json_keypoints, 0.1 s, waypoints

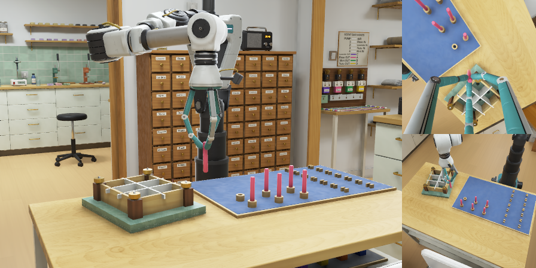R 543 -444 934, 1 -1 -100, 24 -97 1, 7, tips 0 -8 199, 10 6 199, -8 5 199. Base. Camera 1464 -1134 1145, -80 58 -16, 59 81 0
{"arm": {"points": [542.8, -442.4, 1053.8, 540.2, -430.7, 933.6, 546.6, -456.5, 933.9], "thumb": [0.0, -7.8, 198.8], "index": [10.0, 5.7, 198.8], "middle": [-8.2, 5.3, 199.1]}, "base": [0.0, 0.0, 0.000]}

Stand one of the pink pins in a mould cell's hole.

{"arm": {"points": [520.0, -559.5, 1052.4, 520.6, -554.0, 932.1, 519.6, -574.0, 932.8], "thumb": [0.0, 0.4, 195.7], "index": [-4.1, -2.1, 192.9], "middle": [6.5, -1.1, 193.0]}, "base": [0.1, 0.5, 0.000]}
